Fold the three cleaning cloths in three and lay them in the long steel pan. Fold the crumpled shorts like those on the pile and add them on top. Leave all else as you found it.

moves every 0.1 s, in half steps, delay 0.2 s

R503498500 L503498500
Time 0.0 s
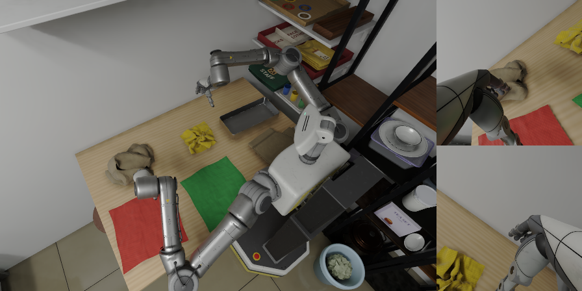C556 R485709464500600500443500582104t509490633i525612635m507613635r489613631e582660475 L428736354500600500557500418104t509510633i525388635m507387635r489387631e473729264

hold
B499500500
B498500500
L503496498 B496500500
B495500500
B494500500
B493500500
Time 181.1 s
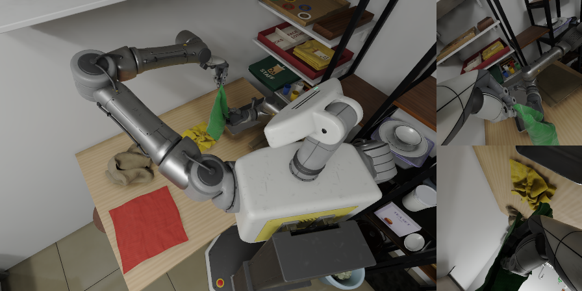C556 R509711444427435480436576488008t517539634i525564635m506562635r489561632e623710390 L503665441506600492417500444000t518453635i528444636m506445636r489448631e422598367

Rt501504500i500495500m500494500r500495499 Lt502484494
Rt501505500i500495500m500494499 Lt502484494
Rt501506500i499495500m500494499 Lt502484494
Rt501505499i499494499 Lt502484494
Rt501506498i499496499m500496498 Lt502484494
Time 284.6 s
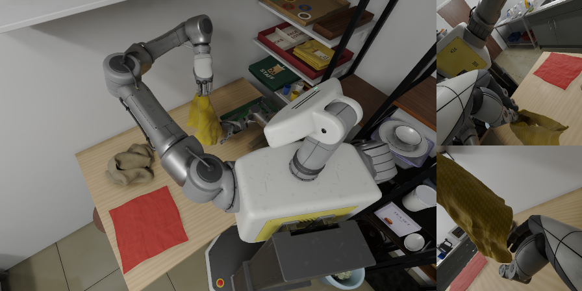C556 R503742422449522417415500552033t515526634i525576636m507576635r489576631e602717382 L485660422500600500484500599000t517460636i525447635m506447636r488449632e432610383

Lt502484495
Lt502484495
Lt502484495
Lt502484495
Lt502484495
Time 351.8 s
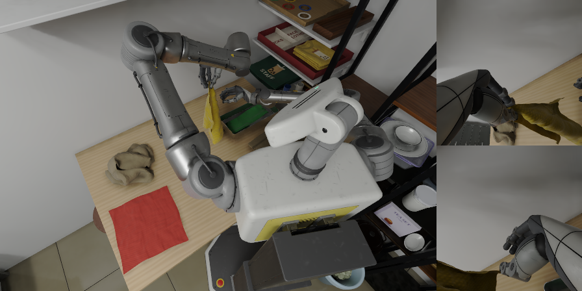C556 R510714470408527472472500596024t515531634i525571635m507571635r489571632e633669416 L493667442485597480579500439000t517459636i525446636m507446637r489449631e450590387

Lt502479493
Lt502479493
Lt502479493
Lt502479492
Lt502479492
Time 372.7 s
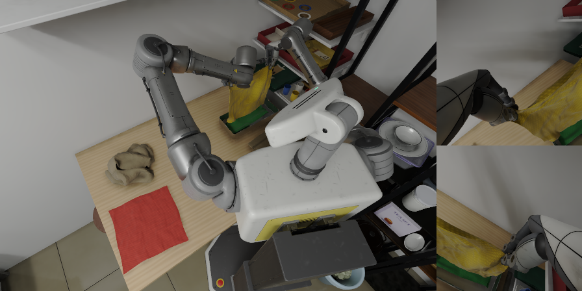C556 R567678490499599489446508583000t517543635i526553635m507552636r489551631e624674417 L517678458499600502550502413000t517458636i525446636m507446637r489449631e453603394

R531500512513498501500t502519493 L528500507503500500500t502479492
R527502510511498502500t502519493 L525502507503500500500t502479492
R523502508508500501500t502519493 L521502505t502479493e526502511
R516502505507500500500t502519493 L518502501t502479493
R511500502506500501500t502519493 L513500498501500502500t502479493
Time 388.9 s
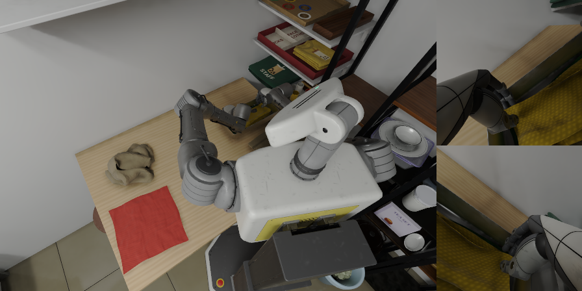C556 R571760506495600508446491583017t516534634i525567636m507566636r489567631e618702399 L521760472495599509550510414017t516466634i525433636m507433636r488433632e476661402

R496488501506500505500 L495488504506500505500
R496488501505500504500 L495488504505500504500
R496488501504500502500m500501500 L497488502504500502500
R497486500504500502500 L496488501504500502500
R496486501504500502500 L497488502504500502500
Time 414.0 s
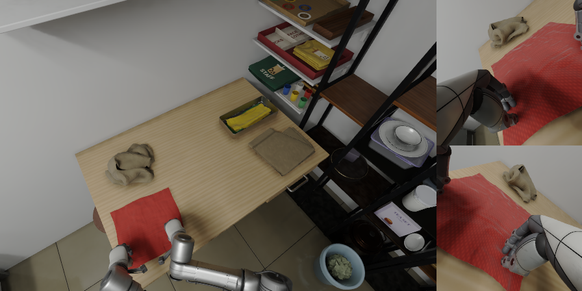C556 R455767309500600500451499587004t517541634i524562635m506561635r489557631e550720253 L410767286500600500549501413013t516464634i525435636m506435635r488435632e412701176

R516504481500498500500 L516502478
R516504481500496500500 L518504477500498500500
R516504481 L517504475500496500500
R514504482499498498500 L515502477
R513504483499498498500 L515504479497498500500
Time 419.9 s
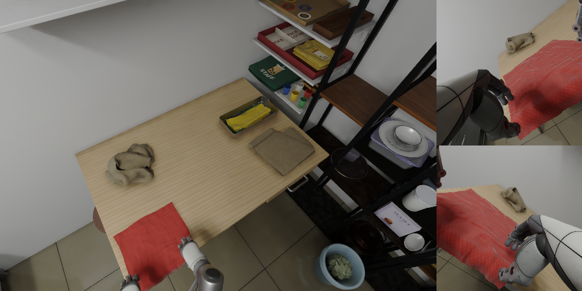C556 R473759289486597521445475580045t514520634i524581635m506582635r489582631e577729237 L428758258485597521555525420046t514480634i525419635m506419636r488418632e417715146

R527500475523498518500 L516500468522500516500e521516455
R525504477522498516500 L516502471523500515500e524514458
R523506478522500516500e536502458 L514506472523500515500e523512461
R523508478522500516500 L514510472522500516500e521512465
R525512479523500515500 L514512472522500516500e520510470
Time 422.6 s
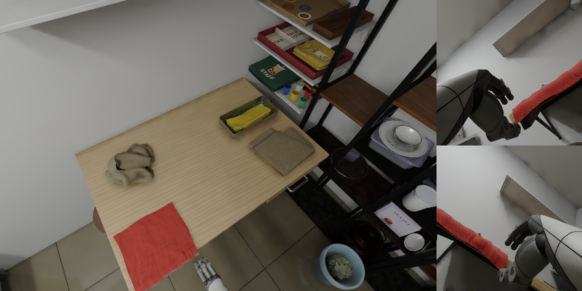C556 R485772278448540576477408532049t513518634i525583635m507584635r489584631e590730227 L435772244448540575523592467050t513482634i525416635m506416636r488416632e435726135

R495506506512500509500 L496504508513500508500
R495506506510500507500 L496504508510500507500
R493504508509500506500 L496504508509500506500
R493504508506500505500 L496502508506500505500
R494502509506500505500 L496500508506500505500
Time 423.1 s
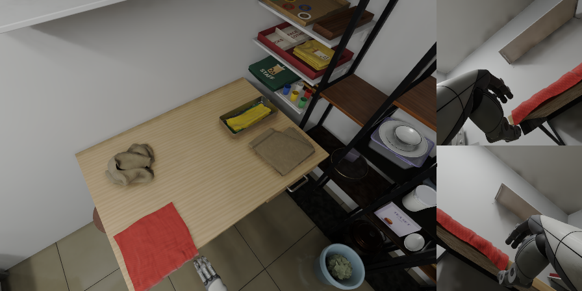C556 R484773279445528579484404523055t513515634i525586635m507587635r489587631e583731229 L434773246445528579516596477056t513485634i525414635m506414636r488413632e438727141

R493502508 L496500508
R493498508 L493500508
R494498509 L493498508
R496498508 L494498509501500502500
R494500509501500502500 L494498509
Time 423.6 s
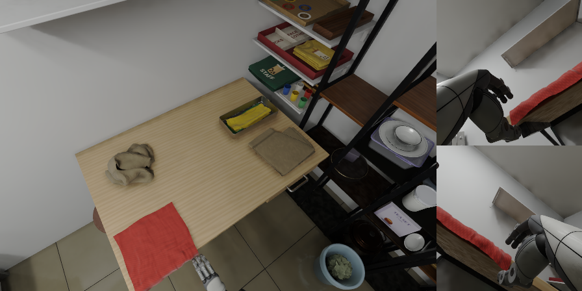C556 R482774282444523580487403519055t513515634i525586635m507587635r489587631e577731231 L433773248445523580513597482056t513485634i525414635m506414636r488413632e440728146

R494500509 L494498509
R493498508500500500500 L493498508
R493496508 L493498508
R493498508 L493498508
R494498509 L494498509
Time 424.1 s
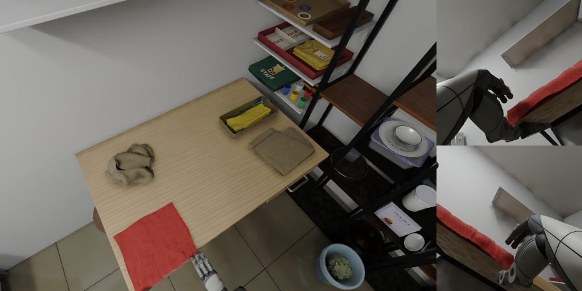C556 R480774284444522580487403518055t513515634i525586635m507587635r489587631e574731232 L430773251445522580512598482056t513485634i525414635m506414636r488413632e440727149

R496498508 L494498509
R494498509 L494498509
R493498508 L496498508
R493498508 L496498508
R493498508 L493498508
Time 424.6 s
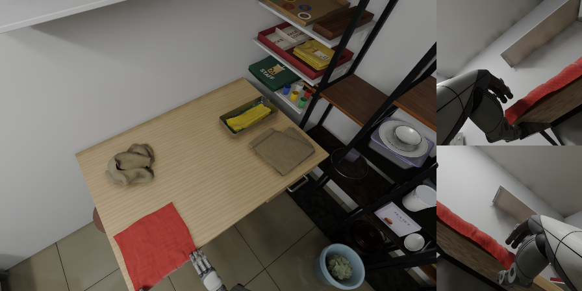C556 R478774287444522580487403519055t513515634i525586635m507587635r489587631e572730234 L429773253444522580512598482056t513485634i525414635m506414636r488413632e440727151

R494498509 L493498508
R494498509 L494498509
R496498508 L496498508
R495496506 L496496508
R495494506 L495494506
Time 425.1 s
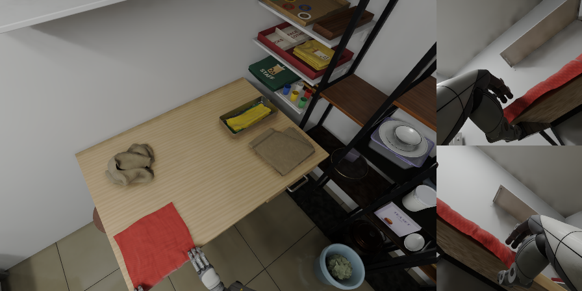C556 R476774290444522580487403519055t513515634i525586635m507587635r489587631e570730235 L427773256444522580512598482056t513485634i525414635m506414636r488413632e440726154

R496490505 L496490505
R500488503 L498488501
R502492499
hold
hold
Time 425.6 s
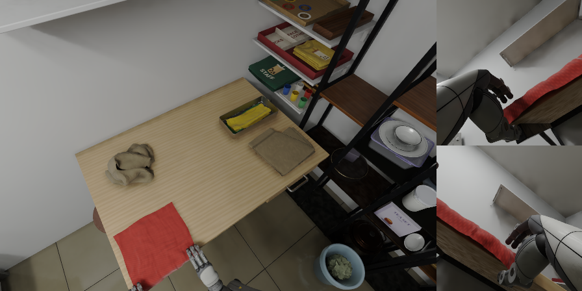C556 R475773291444523580487403519055t513515634i525586635m507587635r489587631e570730236 L426772258444522580512598482056t513485634i525414635m506414636r488413632e439726154

hold
hold
R502496496 L502496496
R504494495 L505494494
R505494494503500500500 L506494491
R505492494 L504492492
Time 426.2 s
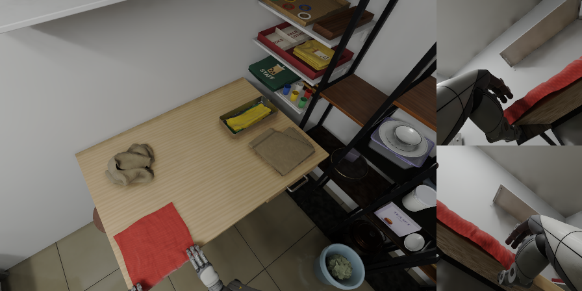C556 R475772291444523580487403519055t513515634i525586635m507587635r489587631e570730236 L426771257444522580512598482056t513485634i525414635m506414636r488413632e438726154

R504490492 L505492494502502499500
R504488492 L505492494
R507490492 L505492494500500500500
R508490491 L505490494
R507492492 L504490492
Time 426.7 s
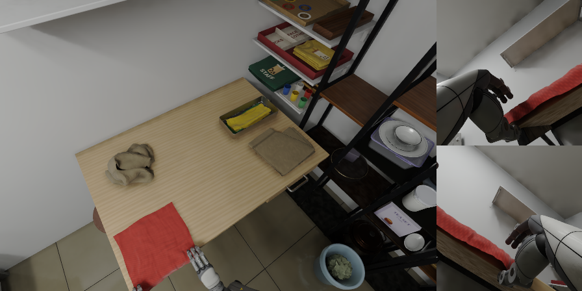C556 R476770289444522580487402518055t513515634i525586635m507587635r489587631e572730236 L427770256445522581513598482056t513485634i525414635m506414636r488413632e437726151

R506490491 L506490491
R506490491 L504490492
R506490491 L505490494
R505490494 L505490494
R506488495 L504490495
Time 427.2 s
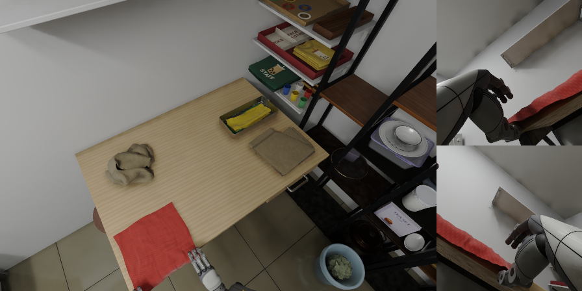C556 R478768287444522580487402518055t513515634i525586635m507587635r489587631e576730235 L428767254445522580513598482056t513485634i525414635m506414636r488413632e436726149

R505486496 L503488498
R502486496 L502488499
R500486497 L500488497
R502488499 L500490497
R502490499 L502492499
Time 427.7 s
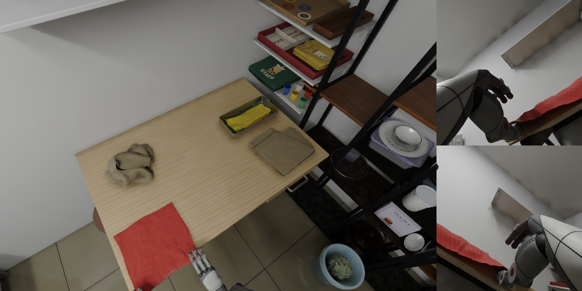C556 R478765287444522580487402518055t513515634i525586635m507587635r489587631e579730235 L429765253445522580513598482056t513485634i525414635m506414636r488413632e434725147

R502492499 L502494499
hold
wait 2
R499500498t501505500i500497500m500497500r500497500 L502500499t501495500i500503500m500504500r500503500
R499502498t501506500i500495500m500495500r500495500 L502502499t501494500i500505500m500506500r500505500
R502504499t501506500m500495500 L500504500t501494500i500505500r500505500
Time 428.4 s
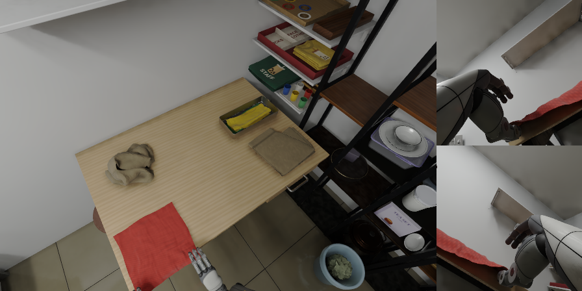C556 R479764287444522580487402518055t513515634i525586635m507587635r489587631e581730235 L429764253445522580513598482056t513485634i525414635m506414636r488413632e434725146

R502504499t501504500i500496500m500495500r500495500 L500504500t501496500i500505500m500506500r500505500
R500504500t501504500i500496500m500495500r500495500 L502502499t501496500i500505500m500506500r500506500
R500504500i500496500m500495500r500495500 L502502499i500505500m500506500r500506500
Rt501503500i500496500m500495500r500495500 L502504499t501496500i500505500m500506500r500506500
R500502497t501503500i500496500m500495500r500496500 L500504500t501496500i500505500m500506500r500506500
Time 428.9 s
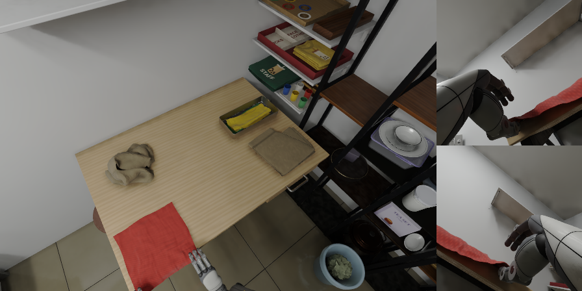C556 R478765287444521580487402517041t514523634i524580635m506579635r489580631e579730235 L428765253445522581513598482040t514478634i525421635m506422636r488421632e434725147

R500504500t501504500i500496500m500495500r500496500 L500504500t501496500i500505500m500506500r500506500
R500504500i500496500m500495500r500496500 L500504500t501496500i500505500m500506499r500506500
R500504500t501504500i500496500m500495500r500496500 L502504499t501496500i500505500m500506499r500506500
R502504499498500501500t501504500i500496500m500495500r500496500 L502502499t501496500i500505500m500505500r500506500
R502504499i500496500m500495500r500496500 L502502499t501496500i500505500m500504500r500506500
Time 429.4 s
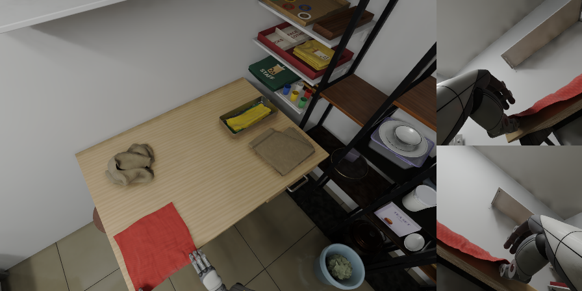C556 R478766287444521580487402517029t515528634i524573635m506571635r489573631e578730235 L428766254445522581513598482026t515472634i525429635m506432636r488430632e435726148

R502504499t501504500i500496500m500495500r500496500 L502504499t501496500i500505500m500505500r500506500
Rt501504500i500496500m500495500r500496500 L502504499t501496500i500505500m500505500r500506500
R502502499i500496500m500495500r500496500 L500504500t501496500i500505500m500505500r500506500
R502504499t501504500i500496500m500495500r500496500 L500504500t501496500i500505500m500505500r500506500
R500504500t501504500i500496500m500495500r500496500 Lt501496500i500505500m500505500r500506499
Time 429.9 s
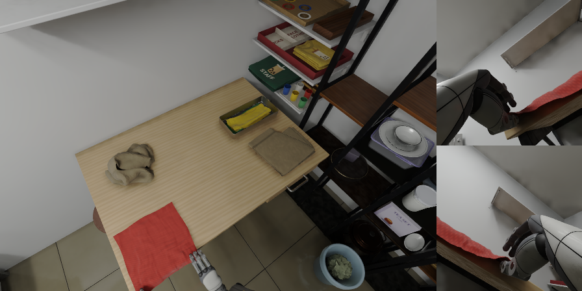C556 R478768287444522580488402518016t516533634i524567635m506563635r489567631e577730235 L428768254445522581513598482012t516466634i525437636m506440635r488440632e436726148

R500504500i500496500m500495500r500496500 L502502499t501496500i500506500m500505500r500505499
R502504499t501504500i500496500m500495500r500495500 L500504497t501496500i500506500m500505500
Ri500496500m500494499r500495500 Lt501496500i500506499
Rt501504500i500495500r500495500 Lt501494500
Rt501504500i500495500m500497500r500495500 Lt501493500
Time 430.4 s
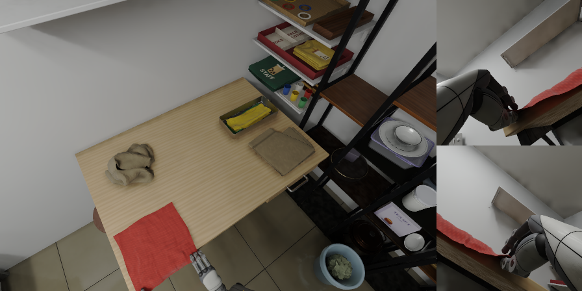C556 R478769287444522580488402518004t517539634i525561635m506556636r489560631e576730235 L428769254445522581513598482000t517461634i525444636m506447636r488448631e437726149

Ri500495500r500495500 Lt501493498i499504499m500504498
Rt501505500i500495499r500496500 Lt502486495i498508497m500506497
Rt501506500i500495499 Lt502480493i497511496m499507496
Rt501507500 Lt502479493i497511496m499507496
Rt501509498i499495499m500496498 Lt502479493
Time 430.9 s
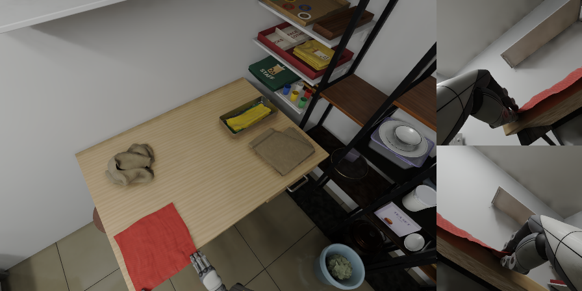C556 R478769287444522580488402518000t517540635i525555636m507553636r489553631e576730235 L428769254445522580513598482000t517461636i525447636m507447637r488448631e437726149

Rt502515495i497491497m499494497 Lt502479493
Rt502521492i497488495m499492496 Lt502480493
Rt502520492 Lt502480493
Rt502520492 Lt502480493
Rt502519493i496490496 Lt502480493
Rt502519493 Lt502480493
Rt502519493 Lt502480493
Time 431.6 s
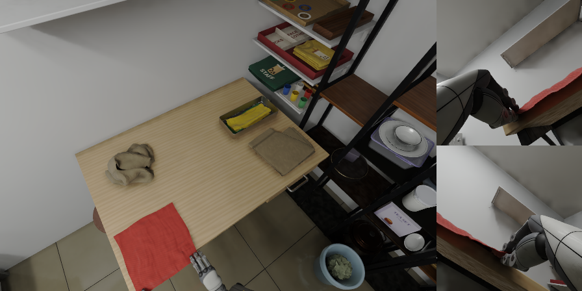C556 R478769287444522580488402518000t517543635i526553635m506553637r489551631e576730235 L428769254445522580513598482000t517461635i526448635m507447637r488448631e437726149

Rt502519493 Lt502480493
R500494500499500498500t502520493e504502492 L500494500t502480493
R498486501498502497500t502520493e514502492 L500484500496500498500t502480493
R497474500494502495500t502520493e525500497 L498472501492500496500t502480493
R497462502491502494500t502519493e533496501 L500464503491500494500t502480493
R496456505488500491500t502519493e538494497 L498456504490502493500t502480493
R495454506487500489500t502519493e536496496 L498454507486502491500t502480493
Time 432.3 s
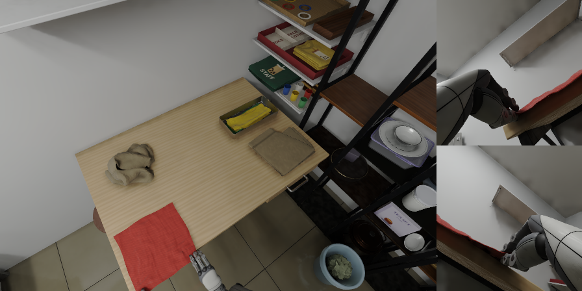C556 R478767287446525580486403521000t517543635i526553635m506553637r489551631e579730233 L428767254445525580514597479000t517461635i526448635m507447636r488448631e434725146

R494452509486500491500t502519493 L496452508484500489500t502480493
R494452509484500489500t502519493 L496450508484500489500t502480493
R494450512484500489500t502519493 L496450508484500489500t502480493
R494452512484500489500t502519493 L494450509484500489500t502480493
R492452513482498489500t502519493 L496452511484498489500t502480493
